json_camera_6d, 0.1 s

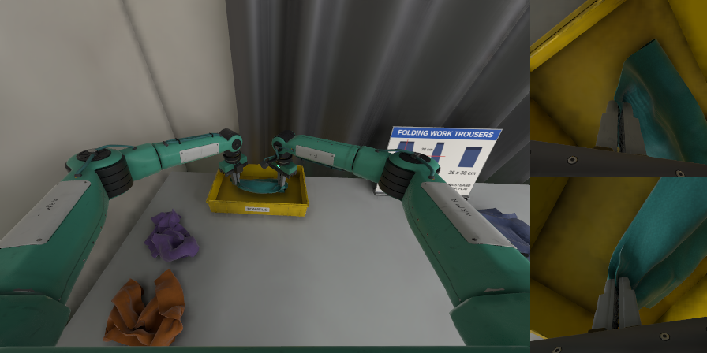R 72 28 793, 1 74 67, -69 -48 54, 3. L -130 19 802, 0 74 68, 73 -46 50, 4. Base. Head 0 42. Camera 631, 0 -74 -67
{"right": {"position": [0.072, 0.028, 0.793], "rotation": [-0.724, 0.468, -0.507, -0.690, -0.483, 0.539], "gripper": 0.003}, "left": {"position": [-0.130, 0.019, 0.802], "rotation": [-0.681, -0.494, 0.541, 0.733, -0.461, 0.501], "gripper": 0.004}, "base": [0.000, 0.000, 0.000], "head": [-0.001, 0.733]}

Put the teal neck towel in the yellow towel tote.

{"right": {"position": [0.072, 0.051, 0.790], "rotation": [-0.724, 0.467, -0.508, -0.690, -0.482, 0.540], "gripper": 0.001}, "left": {"position": [-0.130, 0.043, 0.800], "rotation": [-0.680, -0.493, 0.543, 0.733, -0.460, 0.501], "gripper": 0.001}, "base": [0.000, 0.000, 0.000], "head": [-0.002, 0.733]}
